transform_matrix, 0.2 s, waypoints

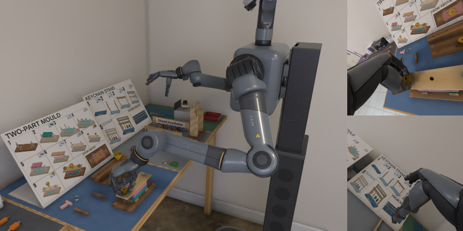R 589 -100 273, 49 13 -86, 84 22 50, 96, tips 17 -13 122, 29 106 123, 6 107 125, -18 107 121. L 381 491 77, 0 1 -100, -87 -49 0, 18, tips 17 -28 123, 25 -64 124, 6 -61 125, -14 -43 57. Camera -160 1156 682, 43 -83 -36, -89 -46 1
right matrix: -0.258 0.835 0.486 0.589 0.966 0.223 0.130 -0.100 0.000 0.503 -0.864 0.273; gripper: 0.096; thumb: 0.017 -0.013 0.122; index: 0.029 0.106 0.123; middle: 0.006 0.107 0.125; ring: -0.018 0.107 0.121
left matrix: 0.492 -0.871 -0.003 0.381 -0.870 -0.492 0.006 0.491 -0.006 -0.001 -1.000 0.077; gripper: 0.018; thumb: 0.017 -0.028 0.123; index: 0.025 -0.064 0.124; middle: 0.006 -0.061 0.125; ring: -0.014 -0.043 0.057

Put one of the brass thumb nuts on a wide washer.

right matrix: -0.258 0.835 0.486 0.589 0.966 0.223 0.130 -0.101 0.000 0.503 -0.864 0.273; index: 0.029 0.106 0.124
left matrix: 0.334 -0.943 -0.002 0.381 -0.943 -0.334 0.006 0.490 -0.006 -0.001 -1.000 0.077; gripper: 0.003; thumb: 0.018 -0.036 0.121; index: 0.025 -0.060 0.123; middle: 0.006 -0.056 0.123; ring: -0.013 -0.042 0.057
